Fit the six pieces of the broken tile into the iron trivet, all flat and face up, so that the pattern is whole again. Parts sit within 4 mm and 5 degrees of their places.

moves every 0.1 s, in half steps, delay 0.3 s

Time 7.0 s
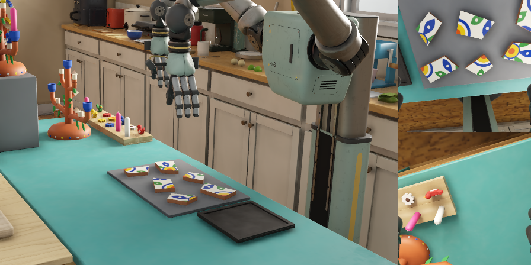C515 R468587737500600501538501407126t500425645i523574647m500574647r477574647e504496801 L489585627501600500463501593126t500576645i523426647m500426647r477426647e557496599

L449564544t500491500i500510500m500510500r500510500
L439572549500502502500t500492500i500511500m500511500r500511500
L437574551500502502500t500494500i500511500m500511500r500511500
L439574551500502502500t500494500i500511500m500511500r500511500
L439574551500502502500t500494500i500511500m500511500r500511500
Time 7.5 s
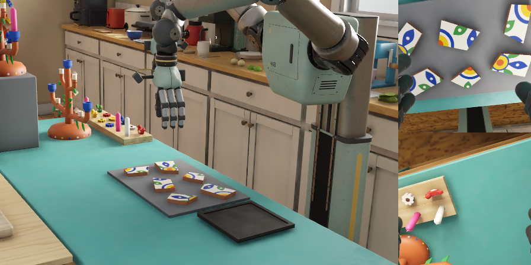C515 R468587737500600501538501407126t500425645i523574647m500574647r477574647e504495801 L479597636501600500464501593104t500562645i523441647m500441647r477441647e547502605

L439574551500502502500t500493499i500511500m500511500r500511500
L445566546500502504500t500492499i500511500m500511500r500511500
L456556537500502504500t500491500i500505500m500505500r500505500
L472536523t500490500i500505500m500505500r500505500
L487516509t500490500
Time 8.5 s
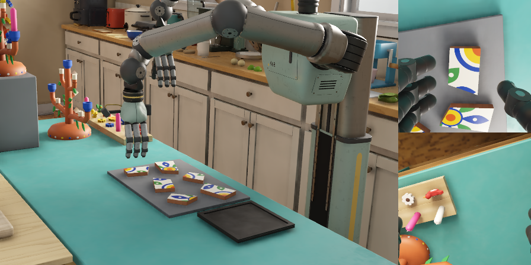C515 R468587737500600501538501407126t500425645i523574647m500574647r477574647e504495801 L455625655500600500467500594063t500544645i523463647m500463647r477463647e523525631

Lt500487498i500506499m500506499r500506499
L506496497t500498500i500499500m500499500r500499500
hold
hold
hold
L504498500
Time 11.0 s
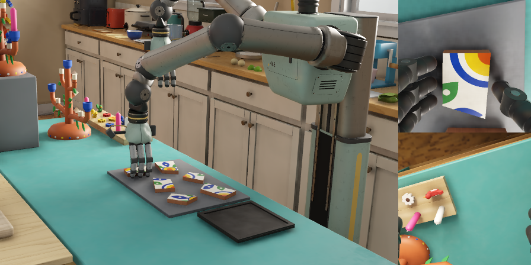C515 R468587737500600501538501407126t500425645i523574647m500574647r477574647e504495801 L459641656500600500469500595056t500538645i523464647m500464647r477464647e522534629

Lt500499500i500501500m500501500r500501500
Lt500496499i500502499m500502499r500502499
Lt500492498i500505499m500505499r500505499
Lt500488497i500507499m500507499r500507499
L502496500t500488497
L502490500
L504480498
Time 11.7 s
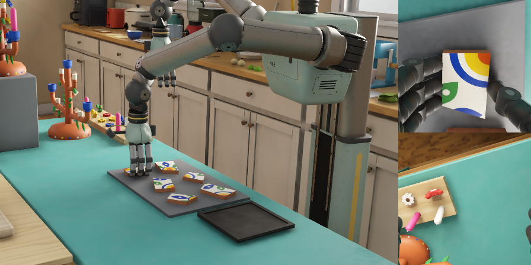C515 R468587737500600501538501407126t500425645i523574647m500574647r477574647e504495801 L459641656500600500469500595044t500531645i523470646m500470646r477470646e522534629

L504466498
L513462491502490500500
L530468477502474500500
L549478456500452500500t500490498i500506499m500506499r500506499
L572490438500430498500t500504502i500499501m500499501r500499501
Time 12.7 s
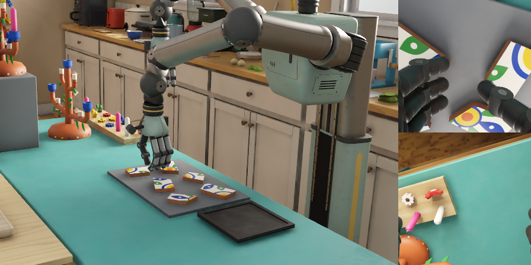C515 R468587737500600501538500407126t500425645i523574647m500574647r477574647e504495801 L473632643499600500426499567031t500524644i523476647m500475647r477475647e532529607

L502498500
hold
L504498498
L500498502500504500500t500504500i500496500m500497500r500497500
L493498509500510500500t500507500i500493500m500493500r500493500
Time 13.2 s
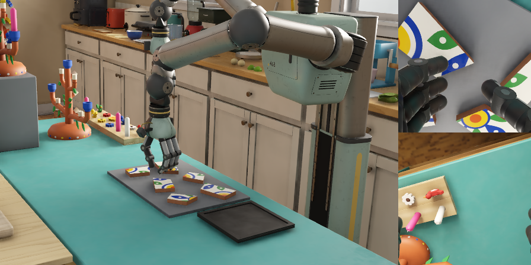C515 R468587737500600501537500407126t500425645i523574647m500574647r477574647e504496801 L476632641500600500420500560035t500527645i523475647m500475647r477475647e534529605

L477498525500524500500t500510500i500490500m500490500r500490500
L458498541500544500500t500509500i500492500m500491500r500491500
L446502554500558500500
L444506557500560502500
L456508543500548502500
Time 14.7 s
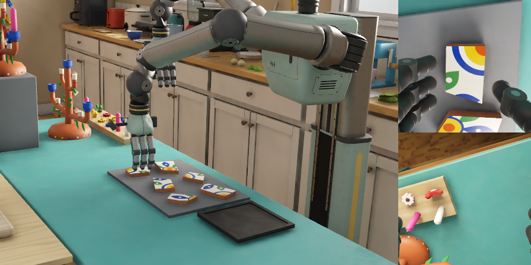C515 R468587737500600501538501407126t500425645i523574647m500574647r477574647e504495801 L460634655500600500464500593057t500538645i523464647m500464647r477464647e523530627

L502522500
L502522500
L504514498
L504506498
L504502500
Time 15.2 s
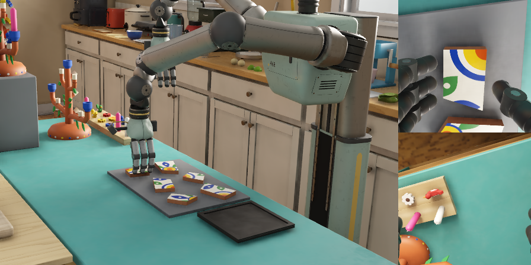C515 R468587737500600501538501407126t500425645i523574647m500574647r477574647e504495801 L460638656500600500463500593057t500538645i523464647m500464647r477464647e523533627

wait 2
Lt500498500i500502500m500502500r500502500
Lt500495500i500505500m500505500r500505500
L504500498t500491500m500509500r500509500
Lt500495500i500505500m500505500r500505500
Lt500495500i500505500m500505500r500505500
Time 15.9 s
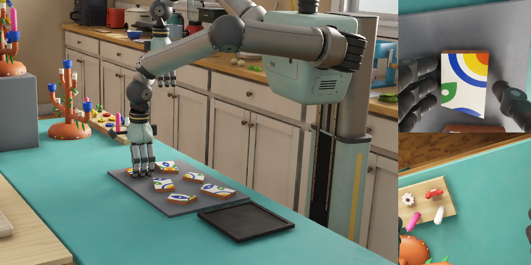C515 R468587737500600501538501407126t500425645i523574647m500574647r477574647e504495801 L460641656500600500463500593057t500538645i523464647m500464647r477464647e522535627

Lt500499500i500505500m500501500r500505500
Lt500497499i500501499m500502499r500502499
Lt500493498i500502499m500503499r500503499
Lt500488497i500504499m500505499r500504499
L502498500t500488497i500505499m500506499r500505499
Lr500506499
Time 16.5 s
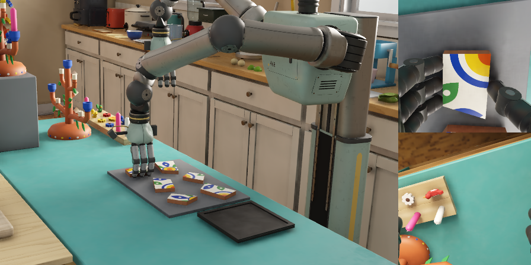C515 R468587737500600501538501407126t500425645i523574647m500574647r477574647e504495801 L460641655500600500463500593044t500532645i523471647m500470647r477471647e522535627

Li500506499
hold
L504494500
L504486500
L504472498
L508462495500496500500
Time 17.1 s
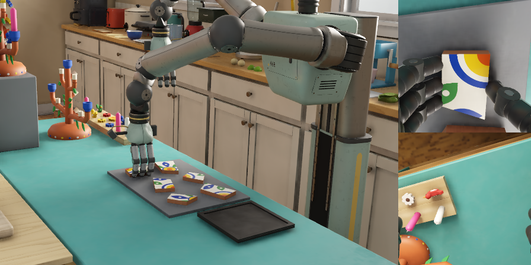C515 R468587737500600501538501407126t500425645i523574647m500574647r477574647e504495801 L460641656500600500463500593042t500530645i523471646m500471647r477471647e522535627

L520462484500482500500
L537472468502466500500
L558484445502442500500
L579494429500422500500
L592500419500412500500
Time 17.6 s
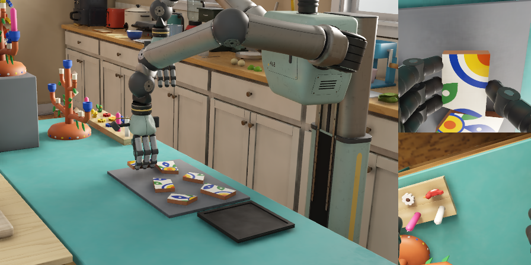C515 R468587737500600501538500407126t500425645i523574647m500574647r477574647e504495801 L463634654500600500455500589042t500530645i523471646m500471647r477471647e524530624

L593498417500408500500e569510398
L593498417500406500500e574510407
L592498419502406500500e581512415
L594500419502406498500e586514422
L592500419500408498500e591514430
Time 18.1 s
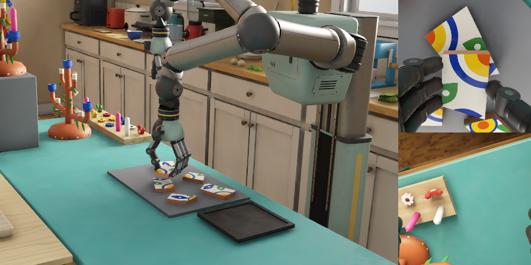C515 R468587737500600501538501407126t500425645i523574647m500574647r477574647e504496801 L484632633499600500406499533042t500530645i523471646m500471647r477471647e539531597

L592498419500408498500e596514437
L593498417500406498500e604510442
L592498419500406500500e602500457
L592500419500406500500e608504462
L592498419502408500500e610514472
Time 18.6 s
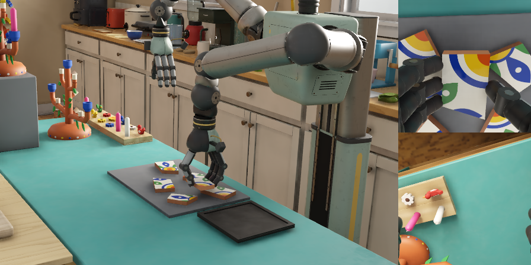C515 R468587737500600501538501407126t500425645i523574647m500574647r477574647e504496801 L509632611499600500415499448042t500530645i523471646m500471647r477471647e565534575

L592500419502408498500e612522478
L592502421500408498500e613528485
L590504422500408498500e610532494
L581508431500418498500e597530499
L568510440500432500500
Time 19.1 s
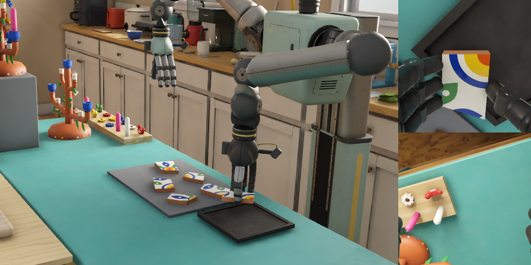C515 R468587737500600501538501407126t500425645i523574647m500574647r477574647e504495801 L534633588499600500487500401042t500530645i523471646m500471647r477471647e597537565

L546508463500456500500
L524504483498478498500
L508500495498490498500
hold
L500498502
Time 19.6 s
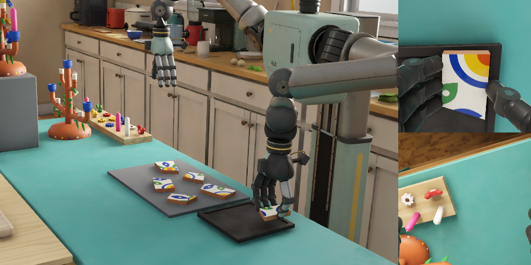C515 R468587736500600501537501407126t500425645i523574647m500574647r477574647e504495801 L552635573499600500546501411042t500530645i523471646m500471647r477471647e622545566

hold
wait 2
L500498504
L498498504
hold
hold
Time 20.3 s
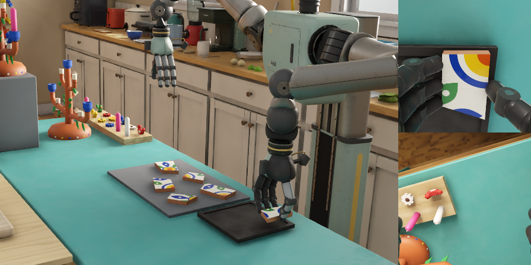C515 R468587736500600501538501407126t500425645i523574647m500574647r477574647e504495801 L552635572500600500549500413042t500530645i523471646m500471647r477471647e622545566

hold
L496500498500502500500
L491502493
L489506491502502502500
L489508493502502502500
L494508497
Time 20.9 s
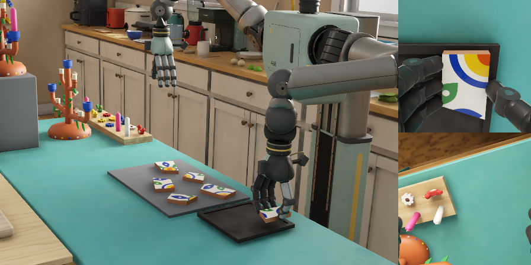C515 R468587736500600501538501407126t500425645i523574647m500574647r477574647e504495801 L551636572500600500548500412042t500530645i523471646m500471647r477471647e621545566

L500508500
L502506502
L502502502
L504500502
L506498499
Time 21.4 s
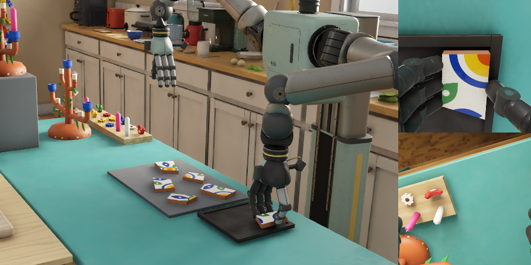C515 R468587736500600501538501407126t500425645i523574647m500574647r477574647e504495801 L549639571499600501547501412042t500530645i523471646m500471647r477471647e619545565

L506498499
L504498502
hold
hold
hold
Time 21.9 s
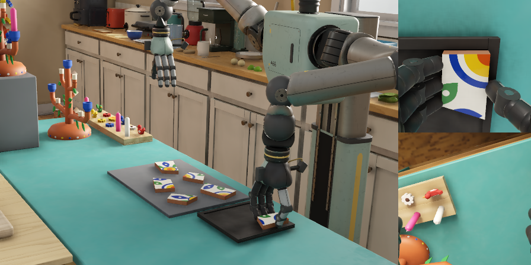C515 R468587736500600501538501407126t500425645i523574647m500574647r477574647e504495801 L550639570499600501547501412042t500530644i523471646m500471647r477471647e620545566

Lt500495499i500503499m500503499r500503499
L500498502t500499500i500501500m500501500r500501500
Lt500501500i500499500m500499500r500499500
Li500499500m500499500r500499500
Lt500501500i500499500m500499500r500499500
Lt500501500i500498500m500498500r500498500
Lt500505500i500495500m500495500r500495500
Lt500508500i500492500m500492500r500492500
Lt500508500i500493500
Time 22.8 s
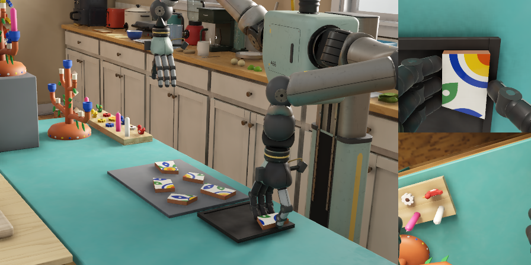C515 R468587736500600501538501407126t500425645i523574647m500574647r477574647e504495801 L550639570499600501547501412045t500532645i523469647m500469647r477469647e620545566

Li500495500m500495500r500495500
hold
hold
hold
hold
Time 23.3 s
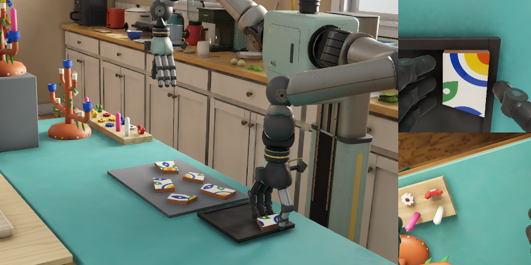C515 R468587736500600501538501407126t500425645i523574647m500574647r477574647e504495801 L550639570499600501547501412060t500539645i523462647m500462647r477462647e620545566

L500494502
L500490502
L500482504
L502470504
L495466513500508500500
L481472532500518500500
L466482556498534500500
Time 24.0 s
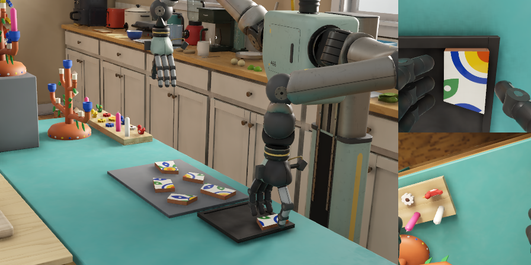C515 R468587736500600501538501407126t500425645i523574647m500574647r477574647e504495801 L549637570499600501547501412062t500541645i523461647m500461647r477461647e620545566

L449490582498550500500
L439496599500560498500e399470497
L433498608500564498500e388466502
L434498610500564500500e381472513
L436500610500566500500e376480524
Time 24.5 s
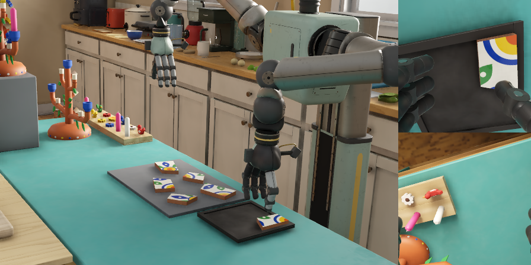C515 R468587736500600501538501407126t500425645i523574647m500574647r477574647e504495801 L542631582499600500524500403062t500541645i523461647m500461647r477461647e611542565

L439504601500562502500e385484531
L446508591500554502500e399490533
L461508567500540502500e425494530
L478506539500524500500e458500517
L492502517500510500500e479502508
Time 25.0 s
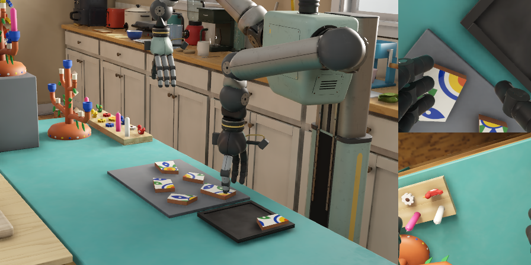C515 R468587737500600501538501407126t500425645i523574647m500574647r477574647e504495801 L524632611500600500464500407062t500541645i523461647m500461647r477461647e579535569

hold
hold
hold
hold
hold
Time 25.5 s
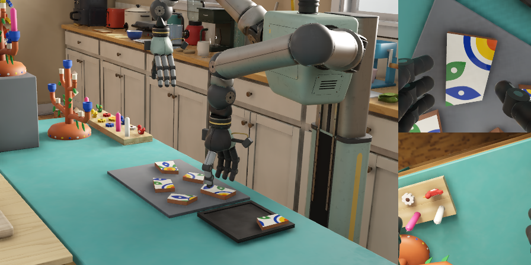C515 R468587737500600501538501407126t500425645i523574647m500574647r477574647e504495801 L518634621500600500445500416062t500541645i523461647m500461647r477461647e567534574

L502500500500502500500
L500504498
L500514498
L500522498
L502524498
L502524500
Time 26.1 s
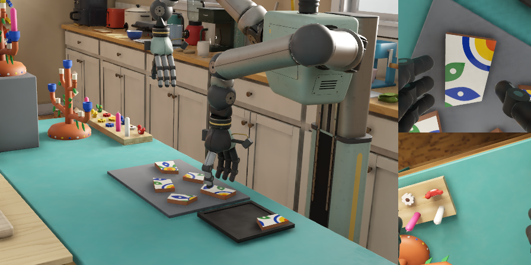C515 R468587737500600501538501407126t500425645i523574647m500574647r477574647e504495801 L518634620500600500445500417062t500541645i523461647m500461647r477461647e567535574

L502516500500500502500
L502508500
hold
hold
hold
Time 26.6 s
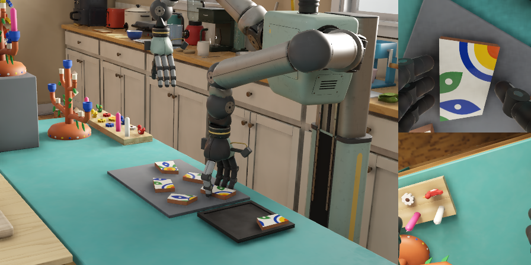C515 R468587737500600501538501407126t500425645i523574647m500574647r477574647e504495801 L518640620500600500445500417062t500541645i523461647m500461647r477461647e566538574

Lt500496500i500503500m500503500r500504500
Lt500493500i500507500m500507500r500507500
Lt500490500i500510500m500510500r500510500
Lt500497500i500502500m500502500r500501500
Li500501500m500501500r500501500
Lt500497500i500501500m500501500r500502500
Lt500492499i500504499m500504499r500505499
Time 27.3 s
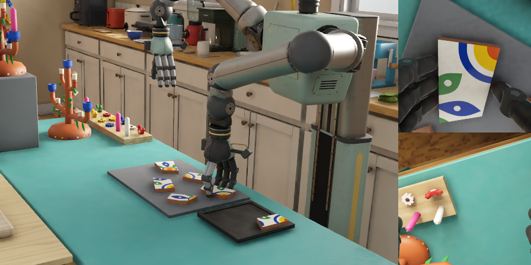C515 R468587737500600501538501407126t500425645i523574647m500574647r477574647e504495801 L518641620499600500445500417052t500536645i523466647m500466647r477466647e567538574

Lt500488498i500506499m500507499r500507499
L502496502i500506499
L502492502t500489498i500507499m500507499r500507499
L502480500
L502466500500502500500
L503462494500512500500m500506499
L502468482500526500500
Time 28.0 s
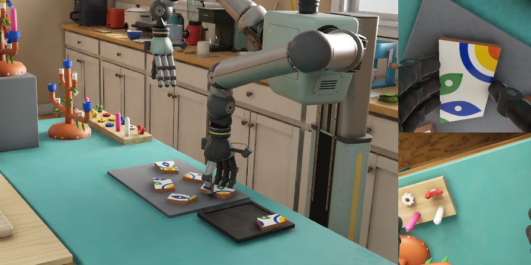C515 R468587737500600501538501407126t500425645i523574647m500574647r477574647e504495801 L518640620499600500445500417048t500534645i523468646m500468646r477469647e567538574

L502478466500548500500
L504488449500570500500e529486491
L505496437500586500500e531490491
L505498433498594500500e531492491
L504498431498596500500e529494491
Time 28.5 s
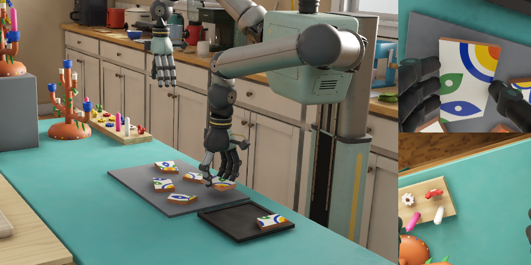C515 R468587737500600501538501407126t500425645i523574647m500574647r477574647e504495801 L518632614499600500424500435048t500534645i523468646m500468646r477469647e571534572

L505498433498598500500e529496491
L505500433498596500500e523496493
L505502433498598500500e518498496
L503504437500590500500e516496496
L504508445500582500500e512500497
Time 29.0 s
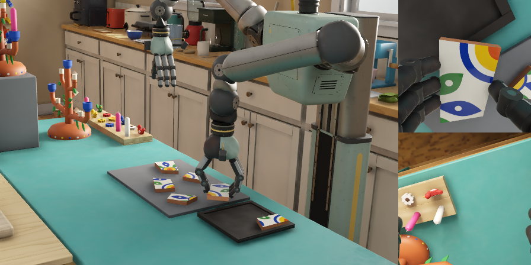C515 R468587737500600501538501407126t500425645i523574647m500574647r477574647e504495801 L519632596500600500402500518048t500534645i523468646m500468646r477469647e581532569

L504508459498562502500e504500500
L502504478498536502500
L501500490500516500500
hold
hold
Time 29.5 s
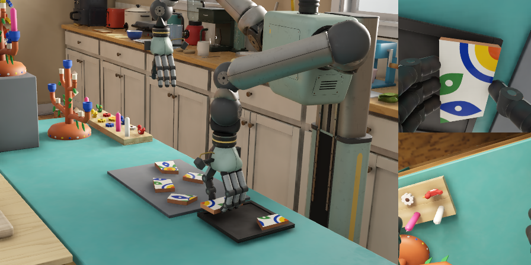C515 R468587736500600501538501407126t500425645i523574647m500574647r477574647e504496801 L519635581500600500437499578048t500534645i523468646m500468646r477469647e586532568

hold
L507502505
L513504509
L517508508
L515510506e508516495
L508510503e504520496
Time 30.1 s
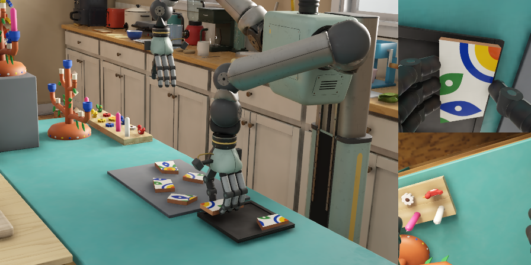C515 R468587737500600501538501407126t500425645i523574647m500574647r477574647e504496801 L519635581500600501441499580048t500534645i523468646m500468646r477469647e586532568

L504510504e498516498
L502508502
L500504502
L498500502
L496498504
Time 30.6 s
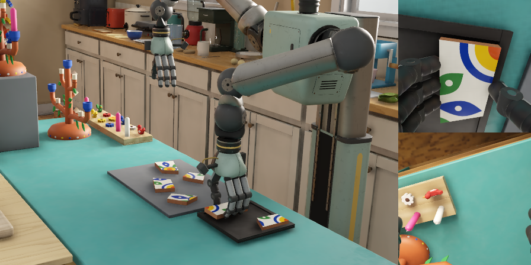C515 R468587736500600501538501407126t500425645i523574647m500574647r477574647e504496801 L522638582500600501440499580048t500534645i523468646m500468646r477469647e588535567

hold
L498498502
hold
hold
hold
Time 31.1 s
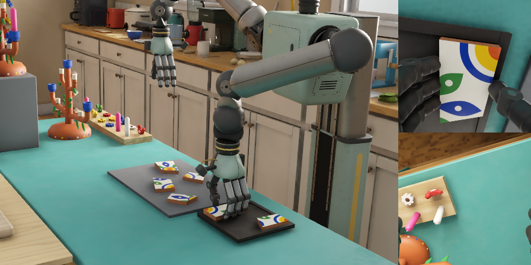C515 R468587737500600501538501407126t500425645i523574647m500574647r477574647e504496801 L521639582500600501440499580048t500534645i523468646m500468646r477469647e587536567

L502494502
L504492502
L504486502
L504482500
L502480500
L500482500
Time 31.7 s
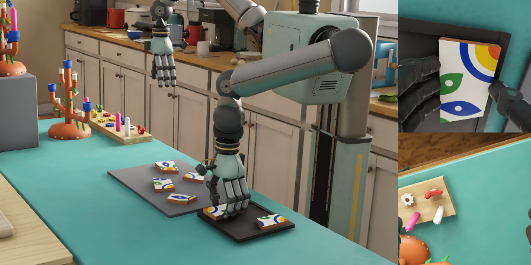C515 R468587736500600501538501407126t500425645i523574647m500574647r477574647e504496801 L521639582500600501441499580048t500534645i523468646m500468646r477469647e587535567

L493488495
L487494489
L489496493
hold
L502498500500500502500
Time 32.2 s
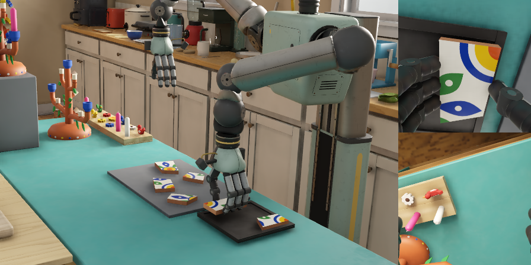C515 R468587737500600501538501407126t500425645i523574647m500574647r477574647e504496801 L521635581500600501440499580048t500534645i523468646m500468646r477469647e588534567

hold
hold
L507500505
L511504509500500498500
L513508511
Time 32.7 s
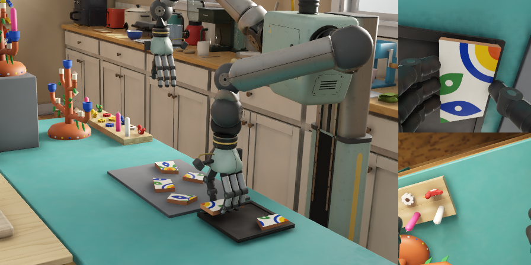C515 R468587737500600501538501407126t500425645i523574647m500574647r477574647e504496801 L519635580499600501440499580048t500534645i523468646m500468646r477469647e587534567

L513512509
L511512505
L504508502
L502506502
L500504502
